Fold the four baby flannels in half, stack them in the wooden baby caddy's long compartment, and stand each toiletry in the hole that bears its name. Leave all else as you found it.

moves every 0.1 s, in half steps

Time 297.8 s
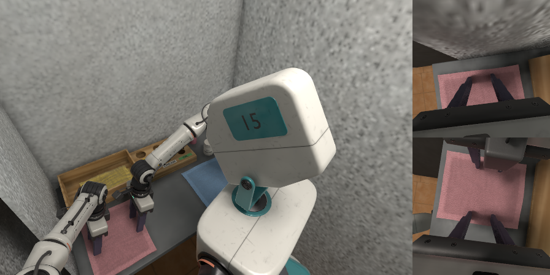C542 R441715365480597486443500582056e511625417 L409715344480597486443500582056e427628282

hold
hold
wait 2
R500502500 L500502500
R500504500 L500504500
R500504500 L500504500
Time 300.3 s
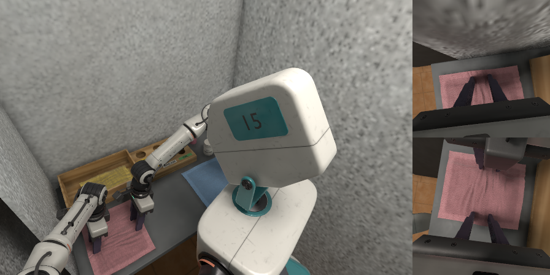C542 R441716365480597486443500582039e511626418 L409716344480597487443500582039e426628282

L499506498500500500500
hold
R500506500500500500494 L500504500500500500494
hold
L498506501
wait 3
R498506501501500497494 L497508499500500500494
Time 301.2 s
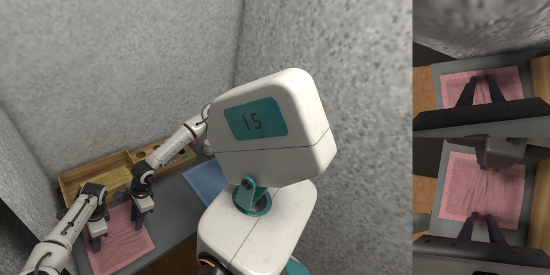C542 R441716365479597486443500582034e511626418 L409716344480597487443500582034e426628281

hold
R498506501500500500500
hold
hold
hold
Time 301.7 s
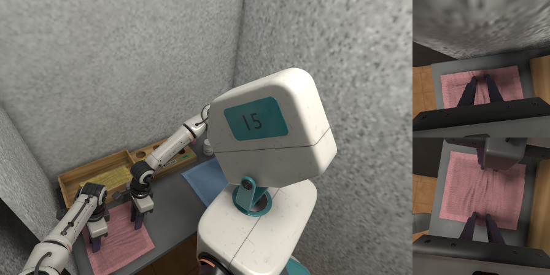C542 R441716365480597486443500582028e511626417 L409716344480597487443500582028e426628281

R500506500500500500494 L498506501500500500494
hold
L497508499
hold
R500508500500500500494 L499506498500500500494
hold
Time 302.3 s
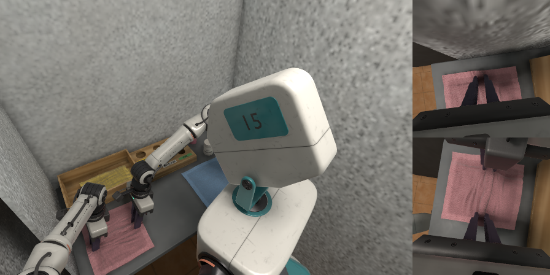C542 R441716365480597486443500582017e511626417 L409716344480597487443500582017e426628281

L498508501500500500497
hold
R499506503499500498494 L498508501500500500496
hold
hold
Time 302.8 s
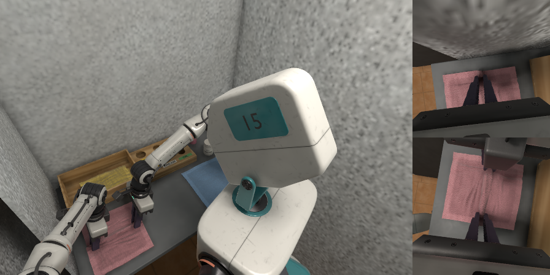C542 R441716365480597485443501582012e511626418 L409716344480597487443500582013e426628281

R499508503 L499506498
R501508502502502499496 L499506498500500500495
hold
L498508501
hold
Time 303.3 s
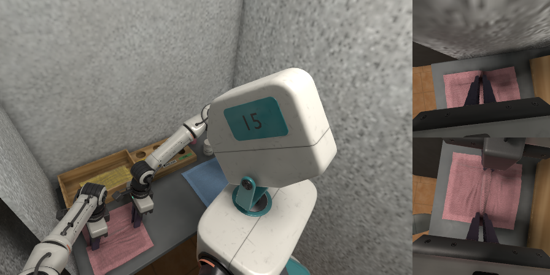C542 R441716365480597486444500583010e511626417 L409716344480597487443500582009e426628281

R501506502500498500495 L498506501500500500495
R501506502500498500495 L498506501500500500495
R501508502
hold
hold
L499508498
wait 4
R501502502 L499500498
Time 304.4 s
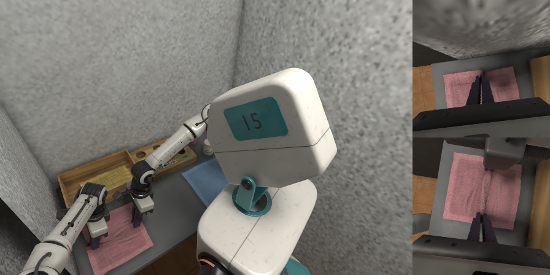C542 R441716365479597486443500582007e511626418 L409716344480597487443500582005e426628281

R499494503501500497500 L499492498
R500480504 L498478501498500501500
R500464504 L497464503
R499452507502502499500 L500452504
R500448511 L501446506500502500500
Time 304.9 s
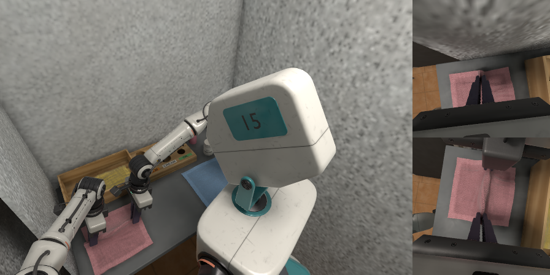C542 R441709366480597486444500583006e513623418 L409709345480597486443500582005e427626281

R500446511503502501500 L501446506
R501448513505502502500 L500446511503502501500e511474500
R502448514505502502500 L501448513504502505500
R503446516505502502500 L500448515504502505500
R502448519506502504500 L502448519506502504500
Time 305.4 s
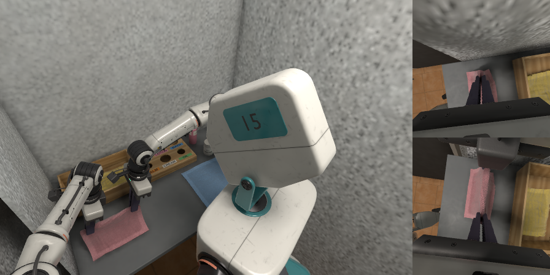C542 R441695369479597490445497584006e517616418 L410695347478597489445497583005e430620280

R502450521509502505500 L501448522509502505500
R503452523509502505500 L501450523509502507500
R501452528509502505500 L501454528509502507500
R499456533509502507500 L497458534509502507490e510478509
R494462537511502506500 L494462537510502509500
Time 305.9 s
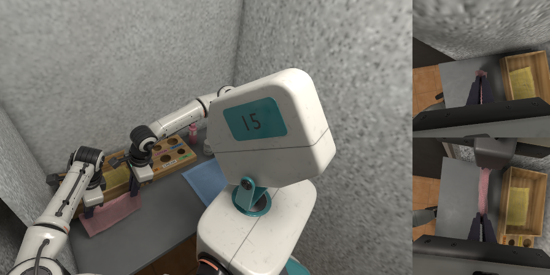C542 R441682376473596497447488584006e522608419 L410682354473596497447488584005e432615281

R490466542511502506500 L489466540510504509500
R486470543509504507500 L484470544509504507500
R482474545509504507500e512484497 L482474545509502507500
R481476547509502507500 L480476546509502507500
R479478546509502505500 L478478544509504507500
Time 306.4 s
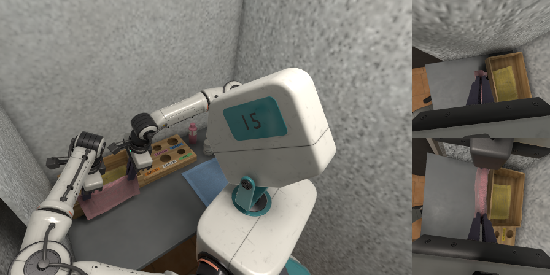C542 R437672388467594508451476583006e526604419 L406672367467594507450476583004e433612287

R477482547509504505500 L475482548509504507500
R475486548509504505500 L473484549509502507500
R475486548509502507500 L474486546509502507500
R475490548509502507500 L472490547509502507500e505498526
R474492546509502505500 L472492547509504507500
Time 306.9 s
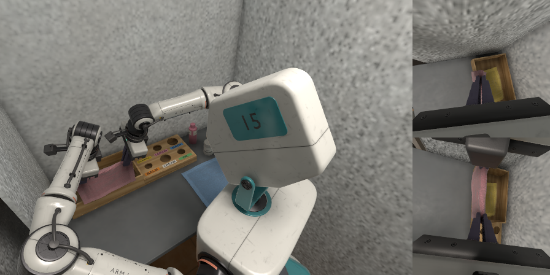C542 R430668402462591516454466582006e526605419 L399668380462591515454467582004e434613296

R475496543508502503500 L475494543508504508500
R479498537506502504500 L478496536507502506500
R485498526506502504500 L484498524
R492498517 L491498515503500503500
L494500507
